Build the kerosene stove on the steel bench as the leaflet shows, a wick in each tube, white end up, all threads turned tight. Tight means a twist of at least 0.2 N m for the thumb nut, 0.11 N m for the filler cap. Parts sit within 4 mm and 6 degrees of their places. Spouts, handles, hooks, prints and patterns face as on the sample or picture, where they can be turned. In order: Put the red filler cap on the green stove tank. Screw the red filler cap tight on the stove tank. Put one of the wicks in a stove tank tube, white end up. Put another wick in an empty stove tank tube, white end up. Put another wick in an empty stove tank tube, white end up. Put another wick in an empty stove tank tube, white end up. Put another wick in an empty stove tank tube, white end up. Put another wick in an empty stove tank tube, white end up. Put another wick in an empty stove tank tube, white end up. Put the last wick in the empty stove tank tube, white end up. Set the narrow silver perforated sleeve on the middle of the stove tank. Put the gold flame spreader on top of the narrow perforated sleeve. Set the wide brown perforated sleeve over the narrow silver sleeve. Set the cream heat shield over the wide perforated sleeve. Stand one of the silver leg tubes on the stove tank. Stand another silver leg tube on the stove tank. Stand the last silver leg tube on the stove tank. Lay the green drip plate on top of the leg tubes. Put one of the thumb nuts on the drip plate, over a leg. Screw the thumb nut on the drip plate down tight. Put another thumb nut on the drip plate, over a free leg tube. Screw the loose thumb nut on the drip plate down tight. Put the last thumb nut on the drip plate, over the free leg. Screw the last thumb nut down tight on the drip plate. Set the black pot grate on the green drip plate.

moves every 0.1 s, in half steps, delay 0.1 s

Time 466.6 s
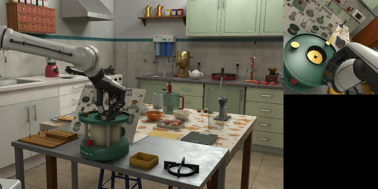C508 R464567559503600504557495582018t522548675i533588677m509587677r486557588l470557579e348490500

Rt502525491i499490497m499490496r500501496l500501497
R500504502t502525491i499490497r500501496l500501497
Rt502526491i499489497m500489496r500501496l500501497
R500502504500510500500
R500504504500524500500i498489496r499502498l500501498
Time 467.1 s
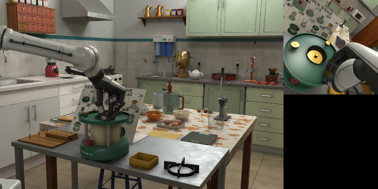C508 R464567559503600504558495581015t522550675i534587677m508585676r486559581l469558574e347490500

R500504504500532500500
R500504504500534500500
R500504502500534500500t504526490i498490497r500501499
R500502502500534498500
R502502502500534498500
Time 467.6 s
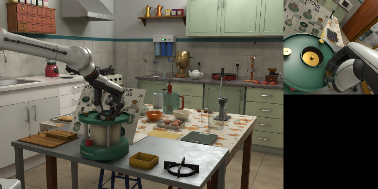C508 R463567559503600503579496561013t518550675i534585676m509585676r486560580l469559572e341490498

R502502502498536500500t508525491
R502502502498536500500
R502502500500536498500t511525491
R502502500500536498500
R504502500498536500500
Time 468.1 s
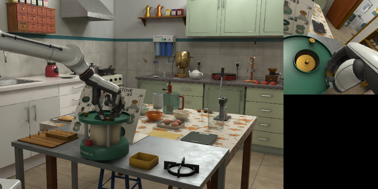C508 R463567560504600502594496532013t516551675i534585676m509586677r486561580l469559572e340491495

R504502500498536500500t513525491
R504502500500536500500
R504502500500536500500
R504502498498538500500
R504502498498528500500t514526491m499489495
